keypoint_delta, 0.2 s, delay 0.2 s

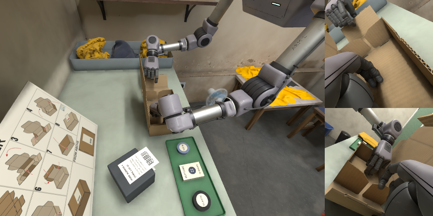R -13 493 708, 1 94 -34, 2 -34 -94, 29, tips 16 16 108, 24 76 110, 5 44 74, -11 40 66, -27 37 60. L 33 548 480, -1 100 0, 29 0 -96, 55, tips 15 -12 125, 24 -81 125, 5 -82 125, -11 -40 66, -27 -38 60. Base. Camera 566, 5 70 71, 100 -7 0

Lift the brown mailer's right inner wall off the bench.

R511459448501497495501500503t500500500i500500500m500500500r500500500l500500500 L504517500498500514507501486t497495500i500501500m500499502r500500500l500500500
